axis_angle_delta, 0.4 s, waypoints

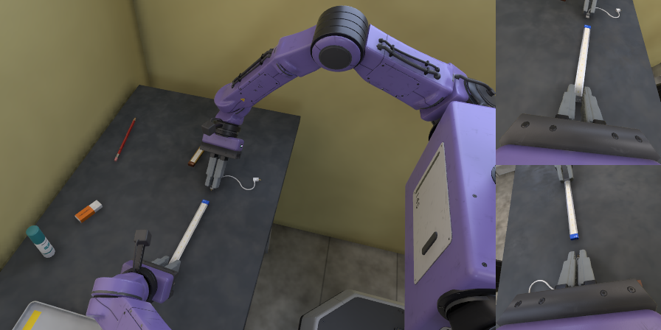R 565 -137 20, 5 70 -71, 100 -8 0, 8. L 581 105 20, -5 -69 -72, -100 8 0, 16. Camera 337 429 789, 15 -64 -76, -96 -26 2

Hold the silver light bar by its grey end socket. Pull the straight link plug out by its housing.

right position: 0.0 0.0 0.0; gripper: 3.4
left position: 0.0 0.0 0.0; gripper: 4.0
